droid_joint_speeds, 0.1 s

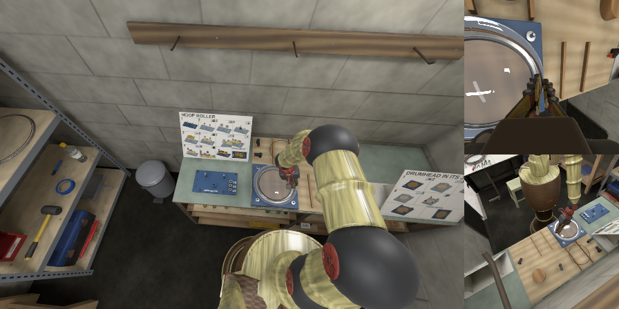R joints -6 11 77 73 -55 31 51, 483 -72 822, 4 -42 -91, 8 -90 42, 5. Torso joints 336. Base. Camera 44 204 1810, 49 9 -87, 17 -98 0

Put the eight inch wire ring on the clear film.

[-0.08, -0.01, 0.11, -0.10, -0.14, 0.07, 0.20, 1.00, 0.000, 0.000, 0.000, 0.00]
